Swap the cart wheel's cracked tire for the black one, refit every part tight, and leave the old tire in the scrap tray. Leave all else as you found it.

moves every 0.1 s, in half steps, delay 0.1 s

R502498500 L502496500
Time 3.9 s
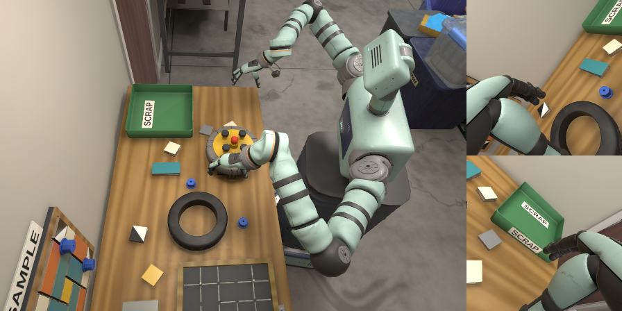C556 R535707475500600500401500513081t513490603i520589604m505590605e597663537 L517691363500600500599500487081t513510603i520411604m505411605e576674300

hold
Li501500500
Lm501500500
Li502500500m502500500
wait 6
Ri501500500
Rm501500500
Ri502500500m502500500
hold
hold
hold
hold
hold
R504492501 L504494501
R504482501e502486498 L504482501e504480501
R504470499500500502500e503474495 L506470499500500502500e510462500
R506458499e507462495 L506458499e512454501
R506452501e508458493 L506452499e507452504
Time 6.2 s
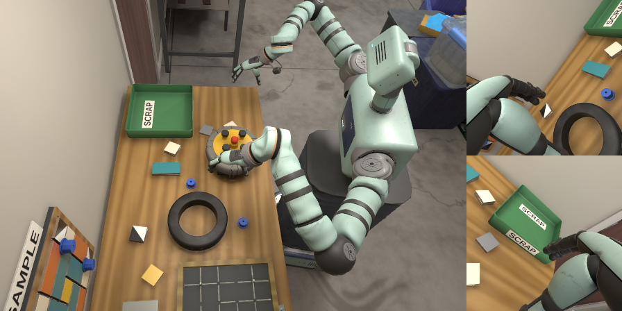C556 R536702475500600500401500513081t513490603i520589604m505590605e598659537 L518687363500600500599500487081t513510603i520411604m505411605e578669300

R502448500e506456493 L504448501e505452507
R500456500e504460493 L500454502e503458505
R500460500e505460495 L500460500e503460505
R502460500e505460495 L502460500e505460503
R502460500e505462495 L502460500e503460503
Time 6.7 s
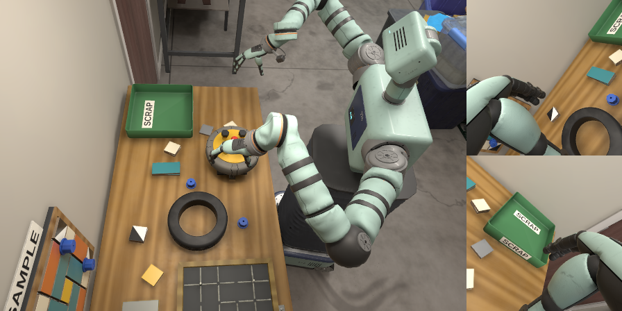C556 R536690475500600500401500513081t513490603i520589604m505590605e601647535 L518674363500600500599500487081t513510603i520411604m505411605e580656301

R504464501e503464495 L502464500e503464503
R502466500e503464497 L502464500e503464503
R502462500e503462495 L502460500e503460503
R502462500e503462495 L502462500e502464502
R502460500e503464497 L502462500e501464504
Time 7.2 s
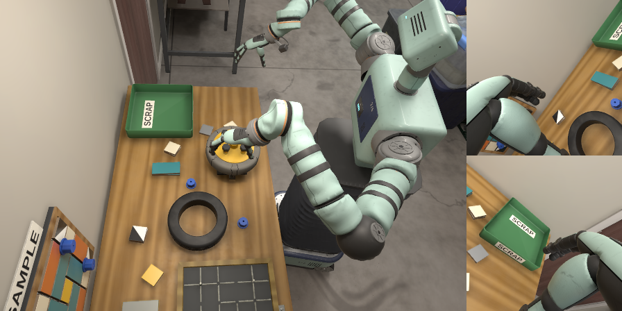C556 R536680475500600500401500513081t513490603i520589604m505590605e602636534 L518664363500600500599500487081t513510603i520411604m505411605e582644301

R502462500e501464496 L502462500e502462502
R502462500e501460496 L502462502e502460502
R502458500e501454494 L502456502e501456504
R502458500e501456496 L502456500e502456502
R502458502e501458496 L502458500e502456502
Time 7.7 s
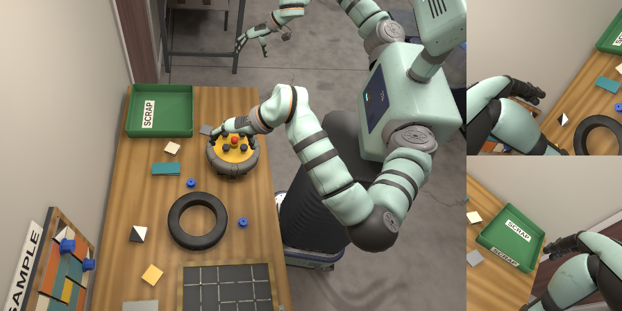C556 R536669475499600500401499513081t513490603i520589604m505590605e603624533 L518653363500600500599500487081t513510603i520411604m505411605e582633302

R502462502e501458496 L502464500e502456502
R502472500e499464496 L502472500e502462500
R502484500500500500500e497480497 L502484500500500498500e502478500
R502494500e497494497
hold
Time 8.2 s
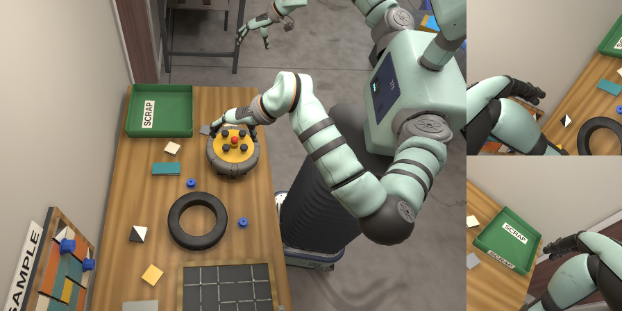C556 R536662475500600500401500513081t513490603i520589604m505590605e604614532 L518646363500600500599500487081t513510603i520411604m505411605e583622302

hold
R502494500500500500500
hold
B502501503
B511507515
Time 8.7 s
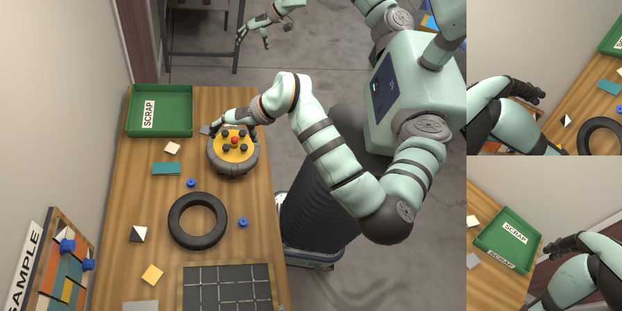C556 R535662475500600500401500513081t513490603i520589604m505590605e604614532 L517647363500600500599500487081t513510603i520411604m505411605e583622302

B525515531
B535522545
B540526551
B538525549
B530519538
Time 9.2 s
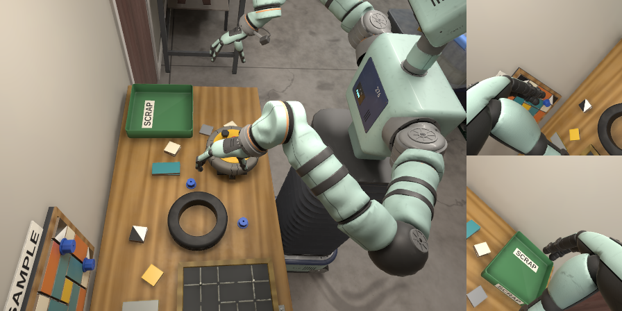C556 R510662449500600500400500499081t513490603i520589604m505590605e574614518 L509647336501600500600499501081t513510603i520411604m505411605e583623287

B517511522
hold
R531488525
hold
hold
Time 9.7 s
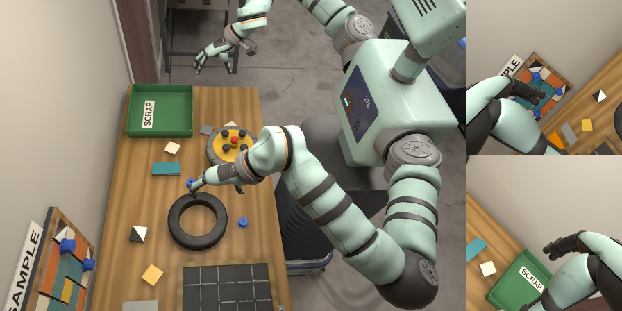C556 R504661439499600500400499493081t513490603i520589604m505590605e559614510 L510645326500600500600500507081t513510603i520411604m505411605e585622278

hold
hold
hold
hold
hold
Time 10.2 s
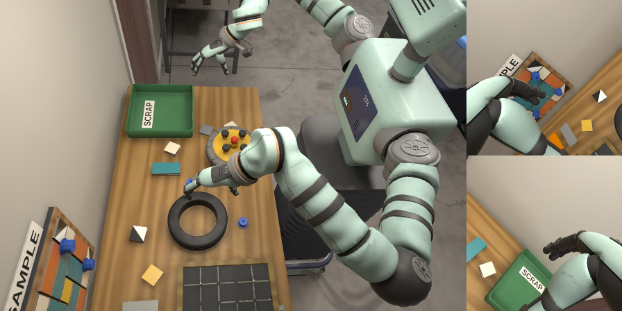C556 R501663438501600500400501493081t513490603i520589604m505590605e558614508 L506647324501600500600499507081t513510603i520411604m505411605e584623279

hold
R505498505 L505496505
R499506496497500495500 L496500501
R504512482492500490500
R516516473486502487500e495506497
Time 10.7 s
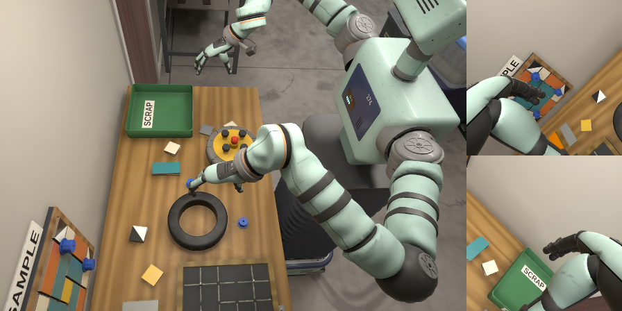C556 R503663438502600498400502493081t513490603i520589604m505590605e558615508 L508646326500600500600500507081t513510603i520411604m505411605e584623279

R528520467479502481500e495502495
R539524459473504474500e493506494
R547526451466506466500e490512492
R553526442461510461500e488516491
R555522434457516454500e486516489
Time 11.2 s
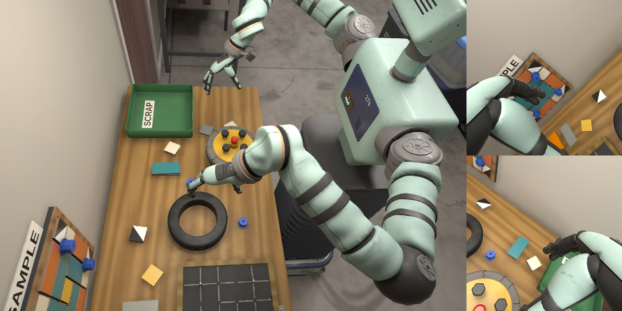C556 R513670425526593474403525494081t513490603i520589604m505590605e556617507 L508647325500600500600500507081t513510603i520411604m505411605e584623279

R557516426453520445500e484522488
R558508422450526438500e484524488
R554496422449536432500e485522486
R545484422449544424500e485524486
R532476425448550417500e485530486
